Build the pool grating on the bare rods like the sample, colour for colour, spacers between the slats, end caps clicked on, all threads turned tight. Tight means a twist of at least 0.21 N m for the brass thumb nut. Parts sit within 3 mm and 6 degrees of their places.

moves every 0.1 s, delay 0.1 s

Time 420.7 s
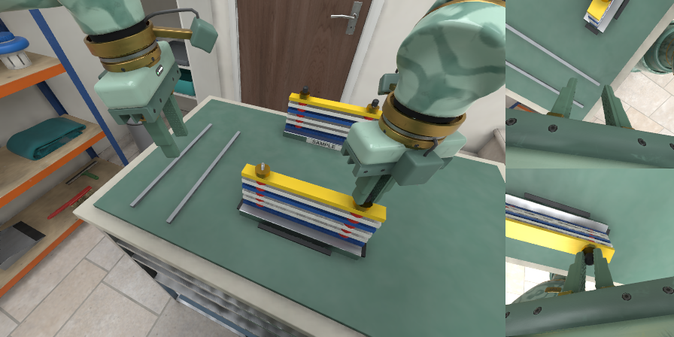C546 R541571298500600500599500511020e607509269 L468559315512599504495505400038e393513291 E508546

hold
hold
hold
R500497498
R500491495
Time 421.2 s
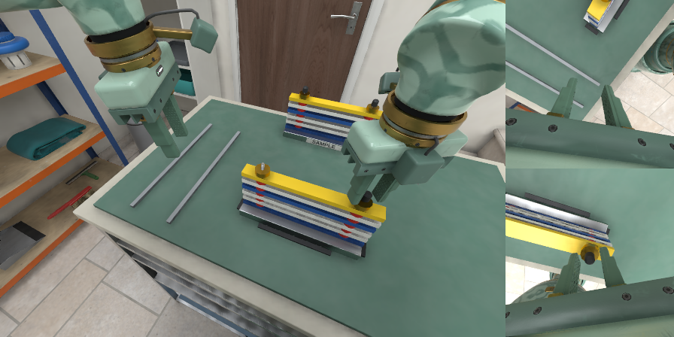C546 R541571298500600500599500511030e607508269 L468559315512599504495505400038e393513291 E508546

R503484490501499501504
R507477484502496501500
R515475494503492502500
R522478517506488504500
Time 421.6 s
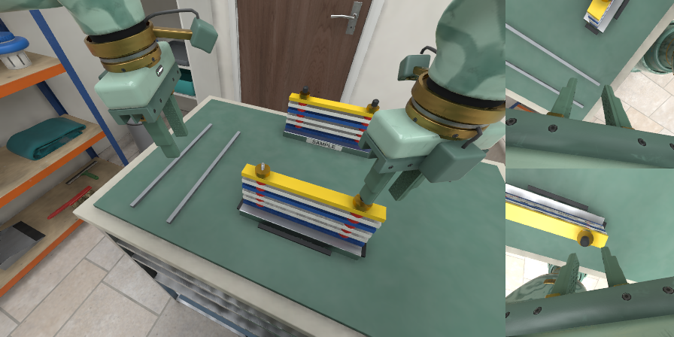C546 R543563294499600502599501515034e610506265 L468559315512599504495505400038e393513291 E508546

R528486536507485506500
R531494542507484506500
R532498544508484505500
R532499544509485505500
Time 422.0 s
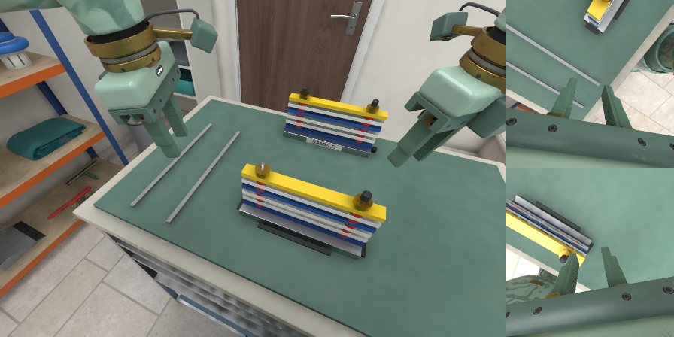C546 R556558309488599511593507537034e617509257 L468559315512599504495505400038e393513291 E508546

R532500544509484506500
R532501544509484506500
R531504543509484505500
R529508540509484505500
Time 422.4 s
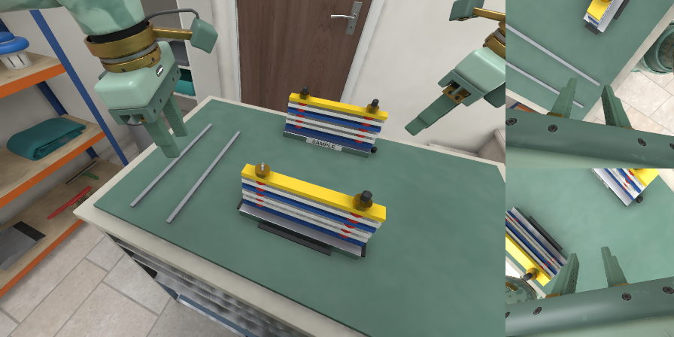C546 R570558328475595519580509559034e621516256 L468559315512599504495505400038e393513291 E508546

R527515538509484505500e498513511
R526521537508485505500
R524527535508485506500
R522533533509484506500
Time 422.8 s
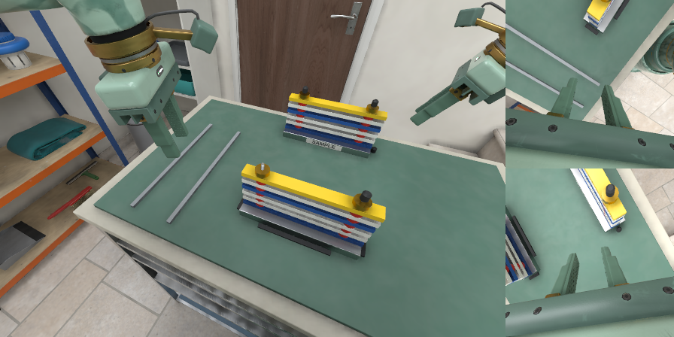C546 R582566345462590523563507578034e620522261 L468559315512599504495505400038e393513292 E508546

R520537532509484505500
R516538531508485505500
R502537528506489504500
R484534522504495502500
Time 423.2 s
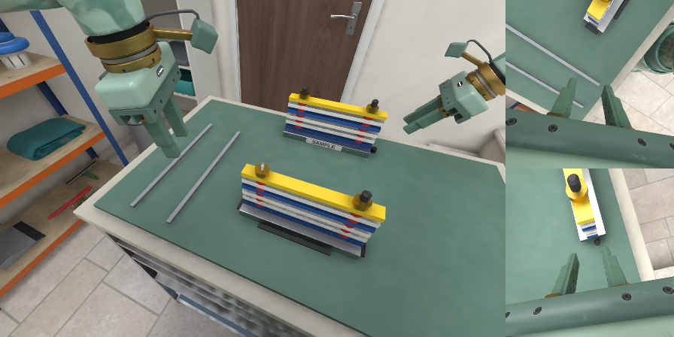C546 R590582358449583523543502590034e614533272 L468559315512599504495505400038e393513291 E508546

R478527514502498501500
R486520506
R494512502
R498505501
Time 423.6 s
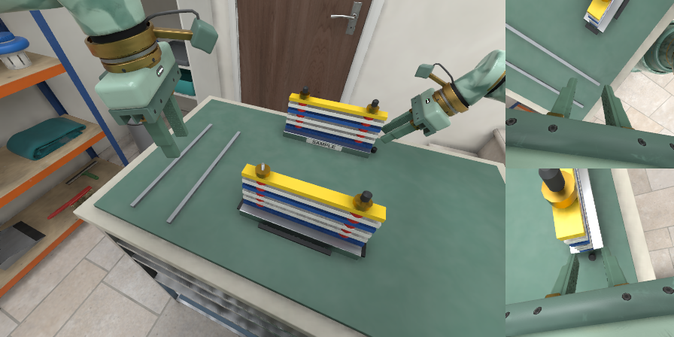C546 R583593363447582523540500592034e607541279 L468559315512599504495505400038e393513291 E508546

hold
hold
hold
R500505499
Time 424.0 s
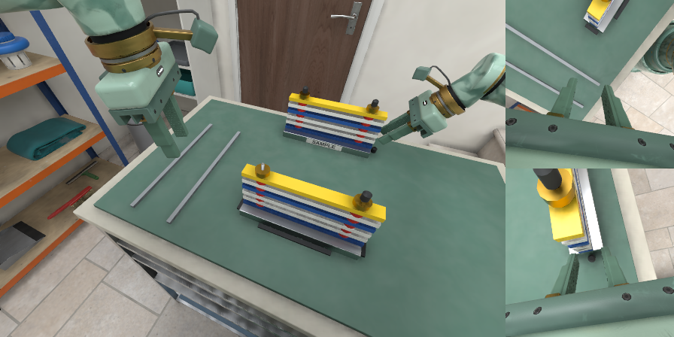C546 R583593364447582523540500592034e607541279 L468559315512599504495505400038e393513291 E508546

R499510499
R499515499
R499516499
R499516499
